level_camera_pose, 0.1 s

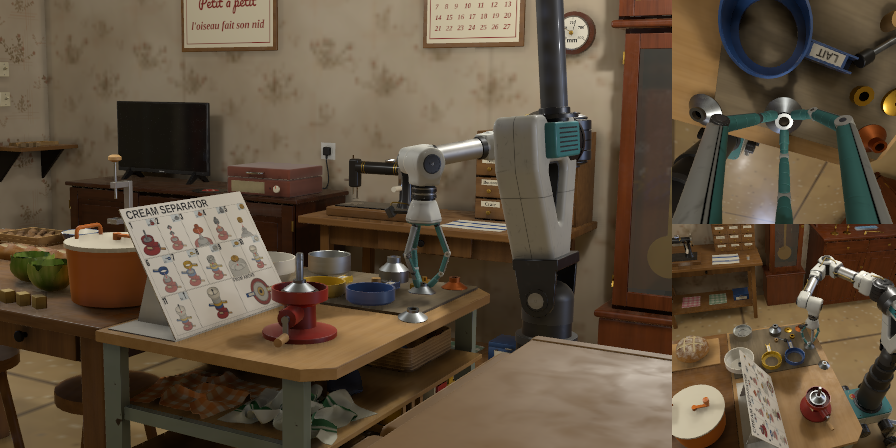R 212 470 2244, 0 100 0, 68 0 73, 23, tips 0 -17 199, 15 9 199, -16 10 199. Base. Camera 526, 0 14 99, 100 -1 0
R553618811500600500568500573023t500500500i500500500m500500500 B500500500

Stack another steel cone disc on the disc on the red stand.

R545608803500600500568500573008t500510498i487493496m511492496
